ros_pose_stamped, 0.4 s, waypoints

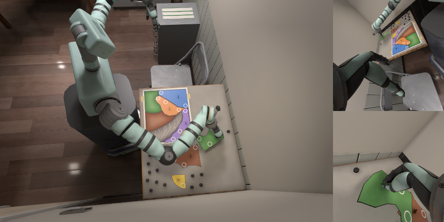R 566 -423 83, 20 4 -98, 22 -98 0, 0, tips 13 34 105, 17 46 105, 4 46 105. L 401 270 283, 0 0 -100, -27 96 0, 81, tips 13 10 103, 18 -89 104, 3 -90 105. Base. Camera 161 -578 1137, 16 33 -93, 94 -32 4
right_pose: {position: {x: 0.5656, y: -0.4234, z: 0.0834}, orientation: {x: -0.989, y: -0.109, z: -0.102, w: 0.009}}
right_gripper: {position: 0.0000}
right_thumb: {thumb_x: 0.0125, thumb_y: 0.0341, thumb_z: 0.1046}
right_index: {index_x: 0.0175, index_y: 0.0455, index_z: 0.1054}
right_middle: {middle_x: 0.0036, middle_y: 0.0462, middle_z: 0.1053}
left_pose: {position: {x: 0.4007, y: 0.2695, z: 0.2828}, orientation: {x: 0.136, y: -0.991, z: 0.001, w: 0.002}}
left_gripper: {position: 0.0806}
left_thumb: {thumb_x: 0.0128, thumb_y: 0.0103, thumb_z: 0.1033}
left_index: {index_x: 0.0178, index_y: -0.0890, index_z: 0.1043}
left_middle: {middle_x: 0.0034, middle_y: -0.0895, middle_z: 0.1052}
base: {forward: 0.0000, left: 0.0000, turn_left: 0.000}

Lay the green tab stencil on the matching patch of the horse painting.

right_pose: {position: {x: 0.5254, y: -0.3815, z: 0.0860}, orientation: {x: -0.914, y: -0.391, z: -0.095, w: 0.044}}
right_thumb: {thumb_x: 0.0133, thumb_y: 0.0411, thumb_z: 0.1022}
right_index: {index_x: 0.0171, index_y: 0.0404, index_z: 0.1035}
right_middle: {middle_x: 0.0037, middle_y: 0.0440, middle_z: 0.1043}
left_pose: {position: {x: 0.4007, y: 0.2694, z: 0.2828}, orientation: {x: 0.136, y: -0.991, z: 0.000, w: 0.001}}
base: {forward: 0.0001, left: 0.0000, turn_left: 0.000}
